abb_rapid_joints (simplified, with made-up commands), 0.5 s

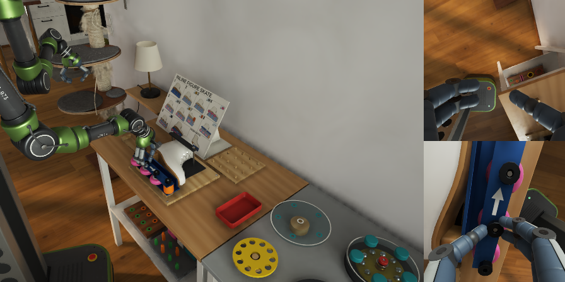R joints -32 7 76 8 -47 167, 477 43 105, -5 -3 -100, -74 -67 6, 17, tips 0 -18 145, 12 15 146, -12 17 146. L joints 82 2 106 41 -101 104, 204 601 249, 0 0 -100, 100 -7 0, 38, tips 0 28 129, 12 -27 131, -12 -27 130. Torso joints 837. Base. Camera 406 -1079 960, 25 79 -56, 96 -28 3
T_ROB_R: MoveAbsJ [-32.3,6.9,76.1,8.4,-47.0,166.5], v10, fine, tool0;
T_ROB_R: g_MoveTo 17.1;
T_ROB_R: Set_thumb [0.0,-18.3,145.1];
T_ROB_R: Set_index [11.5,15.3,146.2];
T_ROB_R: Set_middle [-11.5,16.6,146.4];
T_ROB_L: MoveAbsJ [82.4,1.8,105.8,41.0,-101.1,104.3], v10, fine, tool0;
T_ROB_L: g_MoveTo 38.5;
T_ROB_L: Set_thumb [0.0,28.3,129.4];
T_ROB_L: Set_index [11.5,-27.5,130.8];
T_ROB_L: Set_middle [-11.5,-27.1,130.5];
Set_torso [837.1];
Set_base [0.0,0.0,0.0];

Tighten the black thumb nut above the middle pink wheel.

T_ROB_R: MoveAbsJ [-27.9,11.2,71.0,34.0,-66.1,111.0], v300, fine, tool0;
T_ROB_R: g_MoveTo 26.2;
T_ROB_R: Set_thumb [0.0,-22.8,145.5];
T_ROB_R: Set_index [11.5,20.0,146.5];
T_ROB_R: Set_middle [-11.5,21.1,146.7];
T_ROB_L: Set_thumb [0.0,27.6,129.1];
T_ROB_L: Set_index [11.5,-27.0,130.7];
T_ROB_L: Set_middle [-11.5,-27.2,130.4];
Set_base [0.1,0.1,0.0];
